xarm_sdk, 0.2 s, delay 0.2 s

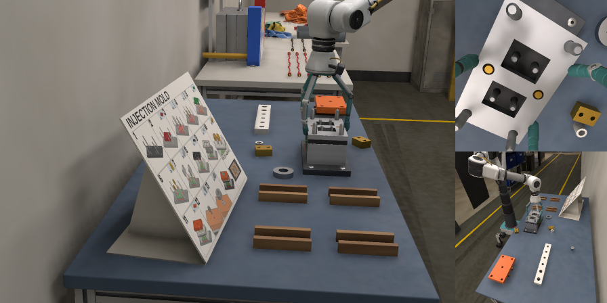R 526 -388 96, 1 0 -100, 100 0 1, 111, tips 0 -77 198, 46 29 201, -45 30 200. Base. Camera 625 1095 532, 9 -94 -33, -100 -10 1
arm.set_servo_cartesian([526.4, -388.0, 96.0, 179.2, -0.2, 89.9])
arm.set_gripper_position(537)
arm.move_thumb(0.0, -76.6, 198.2)
arm.move_index(46.0, 29.4, 200.6)
arm.move_middle(-44.9, 29.8, 200.0)
base.move(0.0, 0.0, 0.0)

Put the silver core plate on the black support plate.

arm.set_servo_cartesian([525.5, -387.8, 95.5, 179.3, -0.2, 89.9])
arm.set_gripper_position(570)
arm.move_thumb(0.0, -80.5, 198.0)
arm.move_index(49.6, 31.1, 200.7)
arm.move_middle(-48.5, 31.7, 200.0)
base.move(0.0, -0.1, 0.0)
